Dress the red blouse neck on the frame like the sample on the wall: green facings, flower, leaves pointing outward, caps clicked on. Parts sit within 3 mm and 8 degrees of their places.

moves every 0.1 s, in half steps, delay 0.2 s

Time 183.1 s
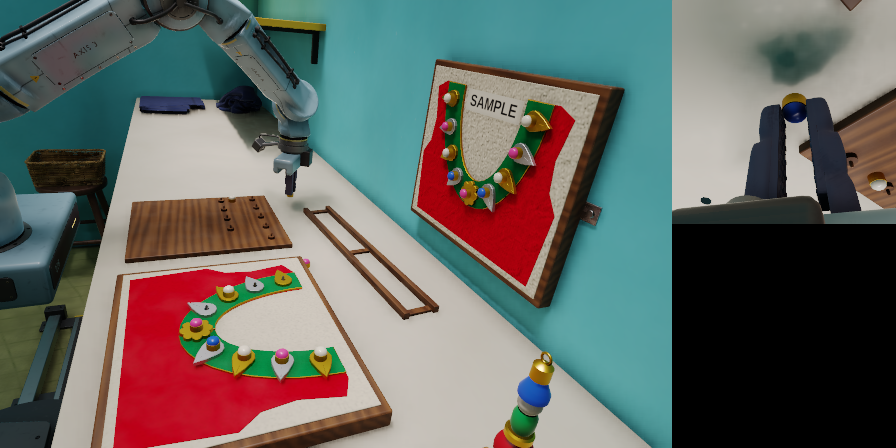C524 R481586490500600500480500402013e433488441

R488482415
R487494399
R485498393500502500500
R483500392
R483502392
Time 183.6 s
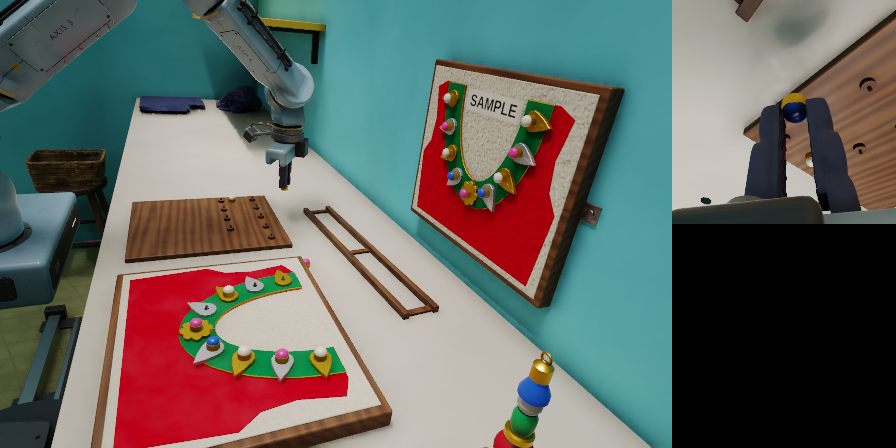C524 R478580470500600500480500402013e428477426

R484502390e482478431
R486500391
R485500393
R484500390500502500500
R486500391
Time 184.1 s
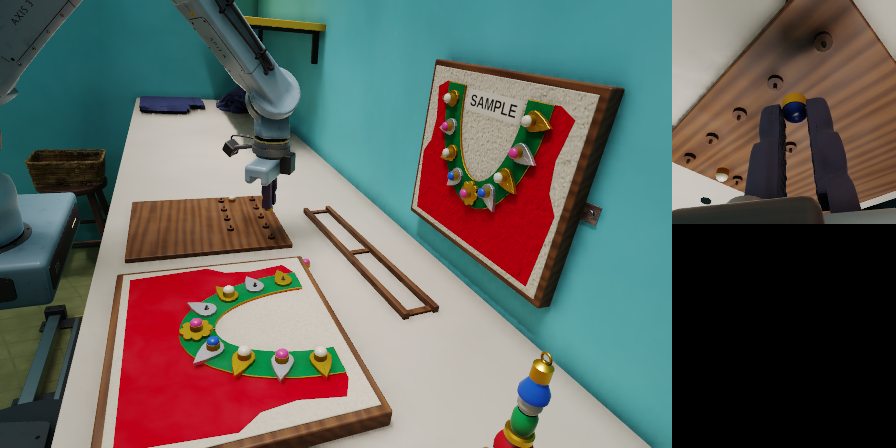C524 R474580441500600501479501402013e422471409

R485500393
R484500390
R484500390
R486500391e477498438
R485500393e477500438
